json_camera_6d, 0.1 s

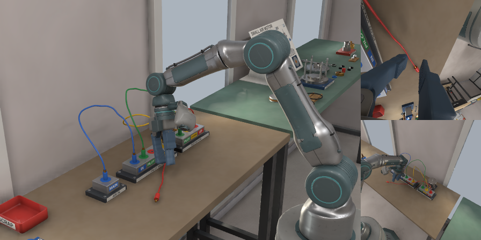R -35 132 1555, 10 99 -1, 66 -7 -74, 32. Camera 1664, 0 -92 -39
{"arm": {"position": [-0.035, 0.132, 1.555], "rotation": [0.742, -0.071, 0.667, 0.663, -0.075, -0.745], "gripper": 0.032}}

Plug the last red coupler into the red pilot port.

{"arm": {"position": [-0.049, 0.149, 1.531], "rotation": [0.512, -0.228, 0.828, 0.833, -0.100, -0.543], "gripper": 0.032}}
